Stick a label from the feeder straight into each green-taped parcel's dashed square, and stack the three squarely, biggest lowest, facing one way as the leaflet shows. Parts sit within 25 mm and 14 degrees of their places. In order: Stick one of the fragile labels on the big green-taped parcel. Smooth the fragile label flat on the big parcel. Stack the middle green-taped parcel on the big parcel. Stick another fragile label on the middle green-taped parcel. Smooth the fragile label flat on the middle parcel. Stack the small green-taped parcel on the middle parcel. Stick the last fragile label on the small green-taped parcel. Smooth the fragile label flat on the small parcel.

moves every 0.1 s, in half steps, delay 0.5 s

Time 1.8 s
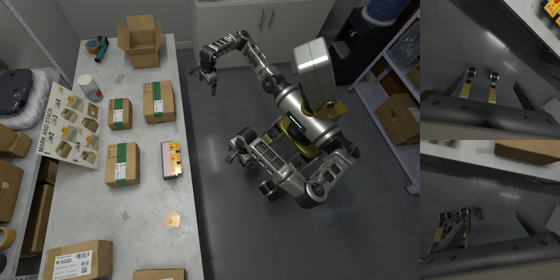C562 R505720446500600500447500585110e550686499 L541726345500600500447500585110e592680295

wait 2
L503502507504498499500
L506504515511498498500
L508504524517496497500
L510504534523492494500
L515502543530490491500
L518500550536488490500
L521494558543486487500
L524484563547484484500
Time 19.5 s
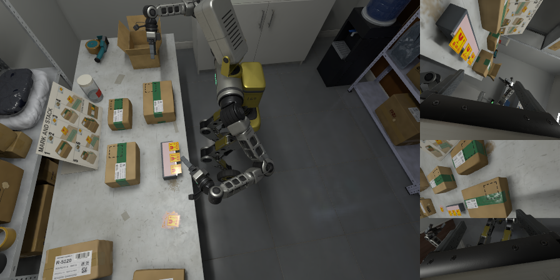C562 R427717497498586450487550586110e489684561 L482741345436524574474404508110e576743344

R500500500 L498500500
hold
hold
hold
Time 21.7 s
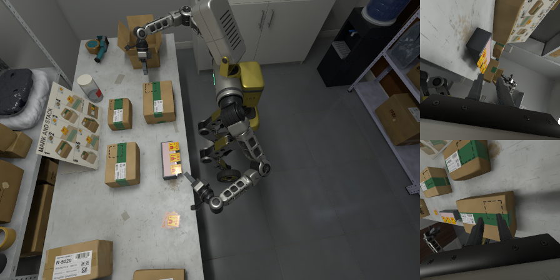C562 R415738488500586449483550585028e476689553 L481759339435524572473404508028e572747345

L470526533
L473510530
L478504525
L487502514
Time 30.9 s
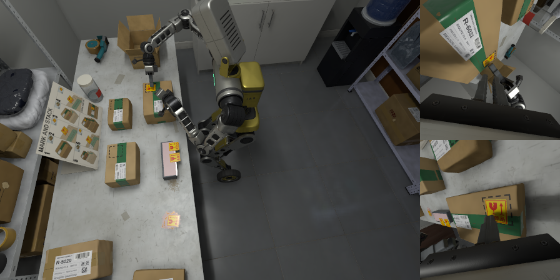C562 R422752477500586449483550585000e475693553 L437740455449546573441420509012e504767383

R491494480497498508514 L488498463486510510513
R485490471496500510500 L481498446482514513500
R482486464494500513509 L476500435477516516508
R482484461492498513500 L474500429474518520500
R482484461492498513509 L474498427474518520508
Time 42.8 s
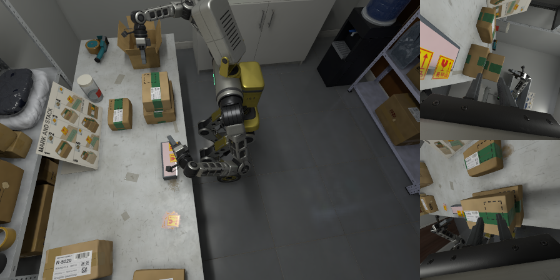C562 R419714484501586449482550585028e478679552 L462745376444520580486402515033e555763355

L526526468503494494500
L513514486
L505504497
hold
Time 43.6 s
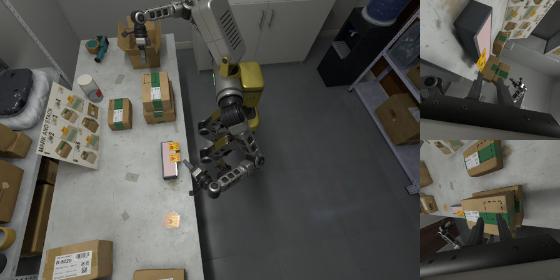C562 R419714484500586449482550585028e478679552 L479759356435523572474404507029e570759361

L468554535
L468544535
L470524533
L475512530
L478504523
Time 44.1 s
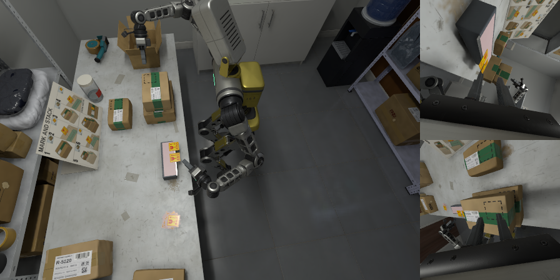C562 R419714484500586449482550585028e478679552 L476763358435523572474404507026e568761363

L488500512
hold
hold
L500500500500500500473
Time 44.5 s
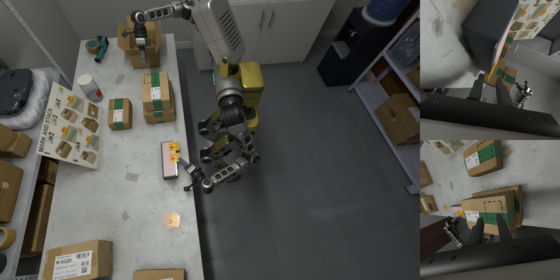C562 R419714484500586449482550585028e478679552 L469771366435523572474404507026e565764366

hold
hold
hold
hold
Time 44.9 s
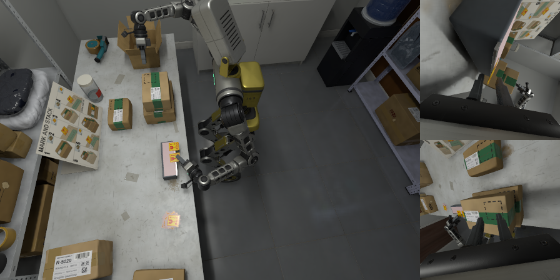C562 R419714484500586449482550585028e478679552 L467772368435523572474404507026e564764367

hold
L500498500
L502486500
L504472501
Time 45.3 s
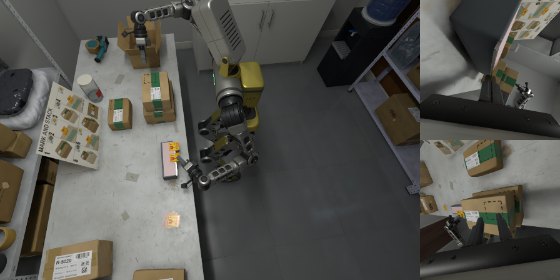C562 R419714484500586449482550585028e478679552 L467772368435522572474404506001e564764367

L504464501
L504466501
L502480500
hold
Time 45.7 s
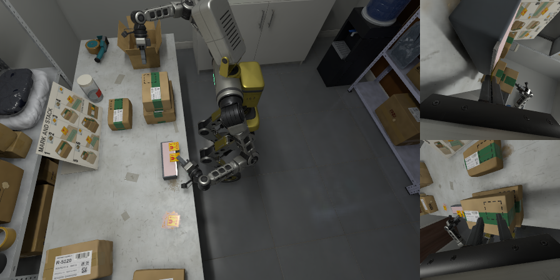C562 R419714484501586449482550585028e478679552 L467770368435523572474404507001e564764367

hold
hold
R500506490500500500493 L490488509498504502500
R502512478500500500480 L480474521495506505500
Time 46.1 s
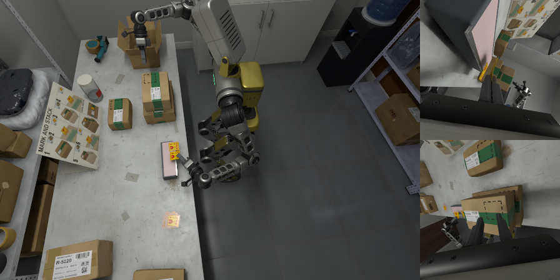C562 R419714484500586449482550585028e478679552 L468764368435523572474404507001e565763365

R502522462 L465456537494510511500e463512490
R502526452500500500494 L455440551491516517500
R501524458 L448432558489518518500
R503516472 L447430560491518519500
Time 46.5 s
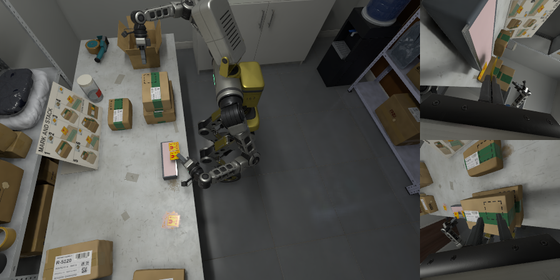C562 R419715483500586449482550585024e478679552 L467763369436523573474404508001e564763364

R502506488e497492493 L449430562491518519500
Re500494498 L449432564491516515500
L450436569492512511500
L453442575493510505500
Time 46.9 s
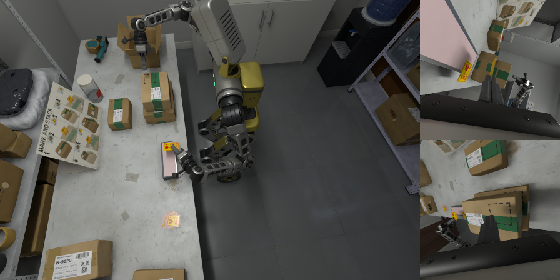C562 R420720474501586449482550585000e474680548 L458751379441522578486402517001e553765360

L458448582496504497500e409492501
L461452587499500492500e411492513
R500500500 L464458591500496486500e411488521
L470466594501492480500e413486532
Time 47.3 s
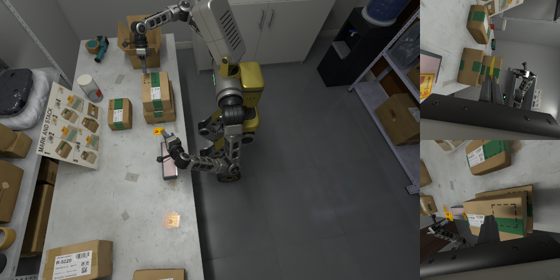C562 R420720472500586449482550585000e474679548 L446736394449521583500403524001e534765353

L475472597504490474500e419488545
L477478600505486470500e423488558
L482484596505484468500e429486569
L484486595507482469500
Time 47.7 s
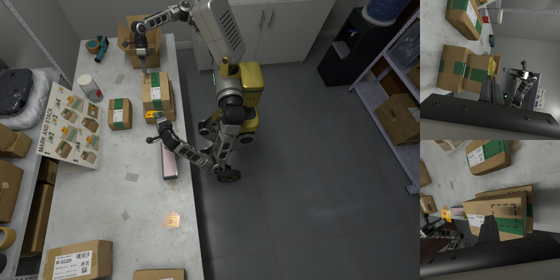C562 R420720472500586449482550585000e474679548 L437725413451526583495404526001e513763355

L484488595508482467500
L486488593506484466500
L486494595505486470500
L486502595504486474500
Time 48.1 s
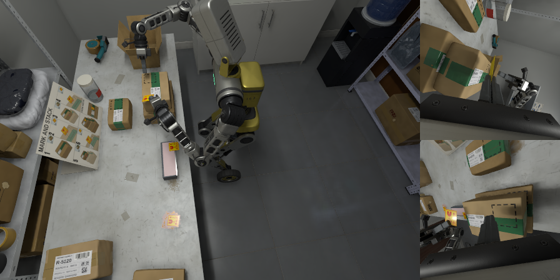C562 R420720472500586449482550585000e474679548 L432720435450534579472407522001e496759367

L487514589503490484500
L489524579501496492500
L492526559
L495520540
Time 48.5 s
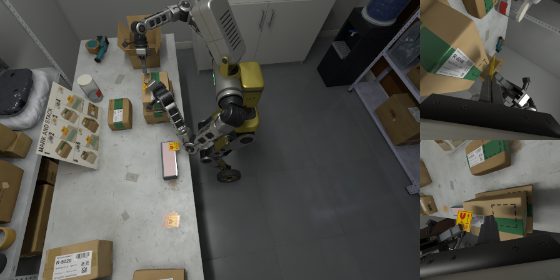C562 R420720472501586449482550585000e474679548 L429718456449543575448415513001e485754385

L497512520
hold
hold
hold
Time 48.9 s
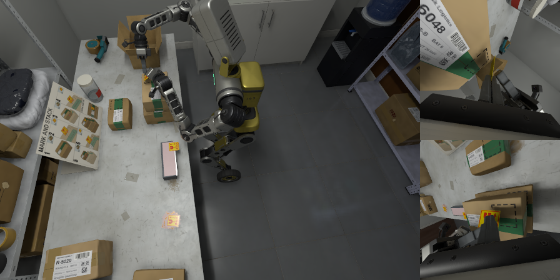C562 R420720472501586449482550585000e474679548 L427722473450546573441420510001e483752397

R500512500 L500508500
R500528500 L500516500
R500546500 L500524500
R498554500 L500526500
R500548500 L500518500
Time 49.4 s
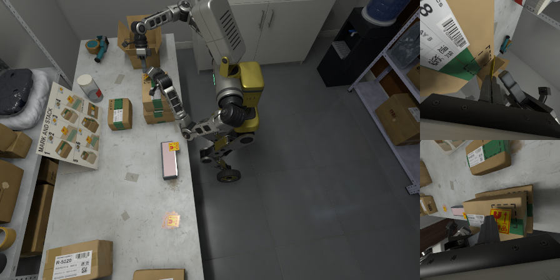C562 R420720472501586449482550585000e474679548 L426723476450546573441420510001e484753399

R500534500
R500516500
L500500500500498500512
hold
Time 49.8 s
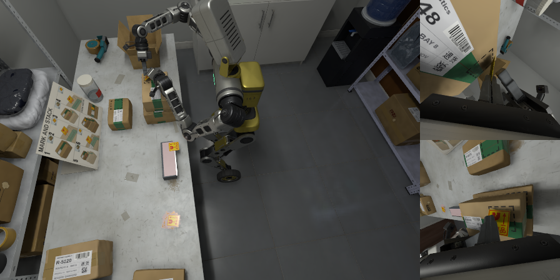C562 R420728472501586449482550585000e473683549 L426727475450546573441420510001e486755398

hold
hold
hold
hold
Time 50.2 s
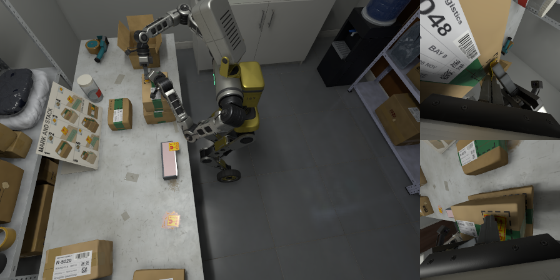C562 R420733472500586449482551584000e473684549 L426729475449546573441420510001e487755398

L500498500
L511498496
R500508500 L526496490
L536494480
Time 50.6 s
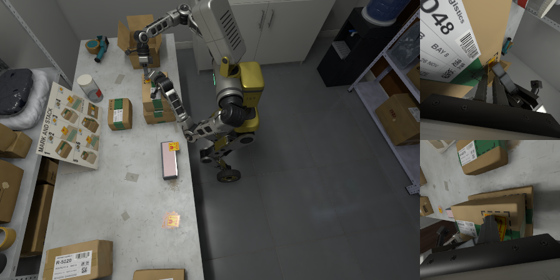C562 R420733472500586449482551584000e473684549 L426729475449546573441420509012e487756398

R500506500 L542486469e508510479
R500498500e501490496 L542472454e500504474
R504488501 L539462440e493498472
R528484505 L532458428
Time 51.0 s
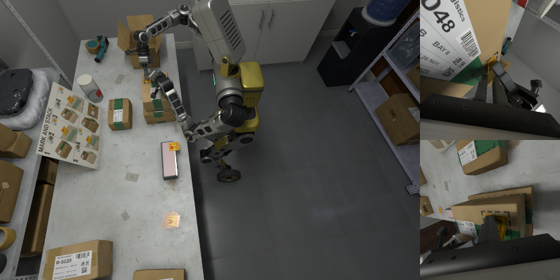C562 R420733472500586449482551584000e473684549 L428729475449546573441420509012e488757397

R548490506 L522464429
R535508506 L513480458
R512522502 L502494486
R502520500
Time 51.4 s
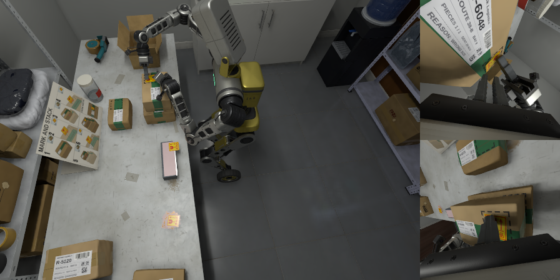C562 R420732472501586449482550585000e473683549 L437724466449546573441420509012e489758392

R500508500 L498500498
R500498500 L499498492
R500486500 L500496486
R498474500 L503494484
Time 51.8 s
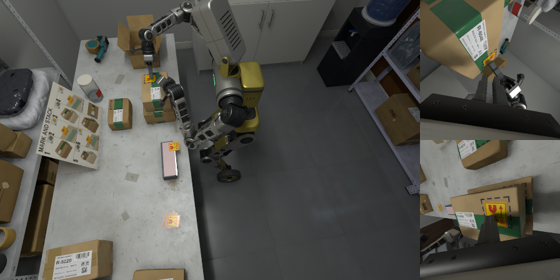C562 R427732473500586449482550585000e477684553 L442718455449546573441420509012e487757388

R500472500 L504494487
R500484500 L502496490
hold
hold
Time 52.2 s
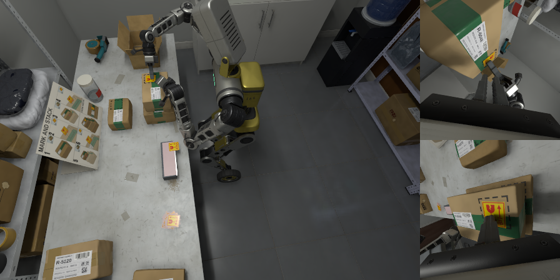C562 R427732473501586449482550585000e477684553 L441717453449546573441420509012e487757387

hold
R486498498502500502510 L485500493495506503505
R472494495501500504518e488490486 L468502484489512506513
R457492493499500506500e483490481 L450504473482516511500
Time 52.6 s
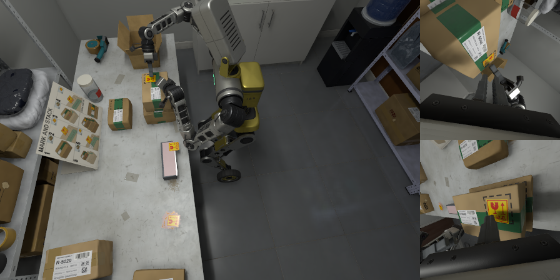C562 R427728473500586449482550585000e478683553 L442716451449546573441420509012e487757386

R447490491499500508513e478494476 L439502467477520514509
R443490490498500510500e476496474 L433500464477522516500
R441488490498502510512 L433500464477522516509
R441486492500502510500 L433500464475522516500
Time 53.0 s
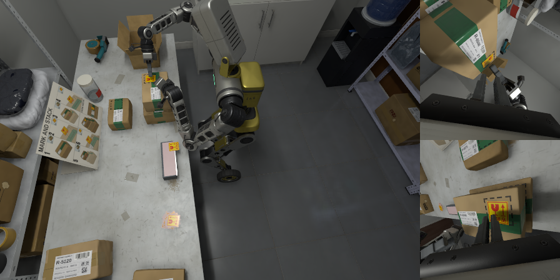C562 R424727473499586450481549585018e476682551 L439716449451548573443419515025e485755384

R441488492500500510512 L431502464475520516508
R443490490498500510500 L431502464475520516500
R443490490499502508513 L433502462475522516509
R444490493501502508500 L433502462475522518500
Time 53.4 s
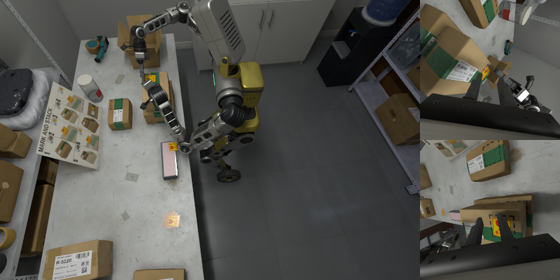C562 R412725471493585448478549584043e471681545 L424717442457555571457418538043e478747376

R447496491500500510516e479500466 L431504462475522518512
R447500491498500510500e478502464 L431510462475522516500
R442506492499502508508e478508460 L430520460475520516506
R438524494499502508500e475520455 L430538456477520516500
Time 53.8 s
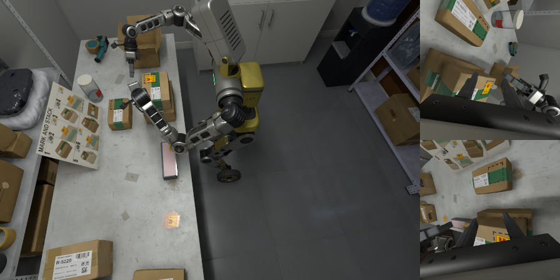C562 R399722469488585448476548584068e465681538 L409717434462564567475423559060e471736371

R436544493498500510500e473530453 L435558454479518515500
R448568497 L450580459486512510500
R463588502501500504500 L469596466493504505500
R475600504 L480606472495500503500
